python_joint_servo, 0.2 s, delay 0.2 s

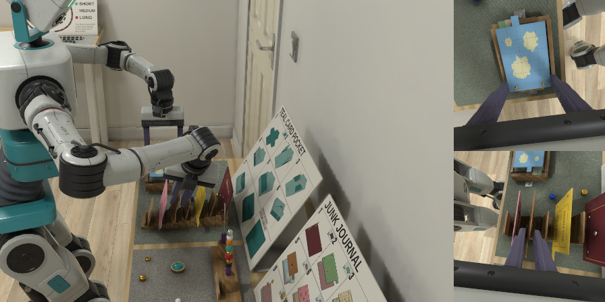R joints 46 90 -54 111 -64 77 -50, 338 -337 94, -7 49 -87, 90 -34 -26, 17. L joints 78 8 -86 92 -101 93 -27, 406 -32 54, 0 0 -100, -94 35 0, 87. Torso joints 340. Base. Camera -60 -1413 865, 39 79 -48, 90 -43 2
right.servo_j([0.806, 1.569, -0.950, 1.935, -1.109, 1.338, -0.878])
right.gripper.move(0.017)
left.servo_j([1.368, 0.135, -1.505, 1.609, -1.771, 1.618, -0.467])
left.gripper.move(0.087)
torso.move(0.340)
base.move(0.000, 0.000, 0.000)

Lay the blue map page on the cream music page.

right.servo_j([0.805, 1.570, -0.951, 1.935, -1.109, 1.338, -0.879])
left.servo_j([1.357, 0.140, -1.514, 1.608, -1.782, 1.605, -0.471])
left.gripper.move(0.077)
